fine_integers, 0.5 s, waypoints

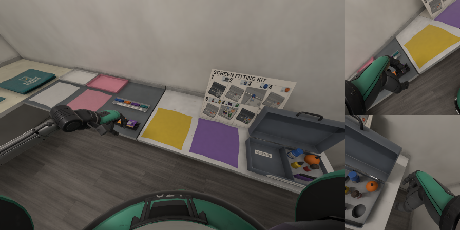R 207 -775 153, -2 20 -98, 90 -42 -10, 40, tips 15 9 124, 15 85 125, 6 44 74, -10 40 66, -22 40 59. L 396 225 152, -1 -1 -100, -90 43 0, 27, tips 16 -26 125, 24 -67 125, 7 -68 126, -10 -41 66, -21 -40 59. Base. Camera 93 -4 604, 64 -3 -77, -5 -100 0
20682,-77497,15255,-25027,-15777,-1320,4035,1477,884,12418,1498,8473,12532,626,4365,7415,-1000,4020,6594,-2157,3955,5918,39590,22492,15212,16729,-26474,86,2676,1565,-2581,12455,2368,-6735,12539,681,-6779,12579,-978,-4057,6638,-2110,-3956,5906,0,0,0

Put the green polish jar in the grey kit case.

20679,-77459,15295,-25029,-15780,-1326,4165,1438,880,12473,1501,8438,12532,628,4384,7424,-1005,4016,6565,-2094,3966,5861,39585,22463,15185,16728,-26474,79,2691,1556,-2592,12454,2368,-6688,12537,679,-6784,12576,-980,-4059,6654,-2086,-3958,5907,-2584,-9657,1522
